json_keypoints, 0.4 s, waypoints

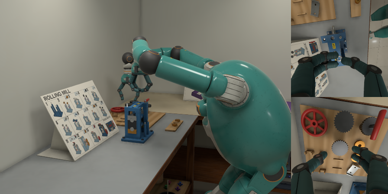R 555 -412 917, -1 0 -100, -100 8 1, 62, tips 0 -40 145, 12 39 146, -12 39 146. L 455 -50 1028, -1 -1 -100, -90 44 0, 5, tips 0 12 129, 12 -10 131, -12 -10 131. Base. Camera 313 1592 1369, 7 -97 -22, -100 -7 -1
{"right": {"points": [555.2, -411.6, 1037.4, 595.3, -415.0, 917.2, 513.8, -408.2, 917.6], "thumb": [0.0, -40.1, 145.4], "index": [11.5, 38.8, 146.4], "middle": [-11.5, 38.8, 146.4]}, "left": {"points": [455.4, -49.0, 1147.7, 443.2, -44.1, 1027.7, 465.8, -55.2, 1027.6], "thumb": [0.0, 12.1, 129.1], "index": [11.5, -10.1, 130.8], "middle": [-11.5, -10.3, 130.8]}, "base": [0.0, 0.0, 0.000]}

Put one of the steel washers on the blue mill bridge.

{"right": {"points": [555.1, -411.9, 1037.3, 595.4, -415.1, 917.1, 513.5, -408.3, 917.6], "thumb": [0.0, -39.5, 145.3], "index": [11.5, 38.7, 146.5], "middle": [-11.5, 39.1, 146.2]}, "left": {"points": [516.2, 1.2, 1128.4, 507.5, 5.2, 1008.4, 525.4, -3.5, 1008.5], "thumb": [0.0, 9.8, 127.7], "index": [11.5, -8.0, 130.1], "middle": [-11.5, -8.2, 130.1]}, "base": [0.1, -0.1, 0.001]}
